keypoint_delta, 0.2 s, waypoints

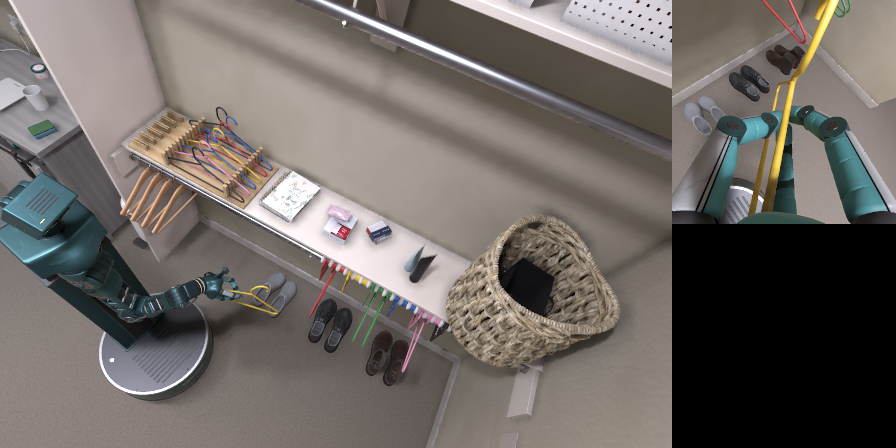R -195 1430 568, 76 65 2, -7 12 -99, 3, tips 0 -5 150, 9 5 155, -11 6 154. Base. Camera 2320, 11 83 54, 99 -14 0

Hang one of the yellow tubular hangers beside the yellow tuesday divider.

R500500500500500495501499504t500501500i499499499m500500499 B509500501
